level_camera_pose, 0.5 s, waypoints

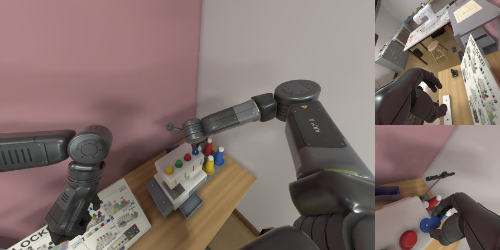R 42 482 413, 0 100 0, 33 0 94, 20, tips 16 27 124, 24 62 125, 7 62 125, -10 42 56, -22 42 51. L -267 398 98, 0 100 0, 49 0 87, 35, tips 16 -22 124, 24 -71 126, 6 -72 125, -10 -40 66, -22 -40 59. Base. Camera 781, 0 64 77, 100 0 0
R510620353500600500533500594020t500500500i500500500m500500500r500500500l500500500 L433599274500600500549500587035t500500500i500500500m500500500r500500500l500500500 B500500500

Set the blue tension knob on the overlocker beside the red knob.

R510624353499600501532499595005t501515496i499492498m500492497 L433599274500600500548500588034i500501500l501500499
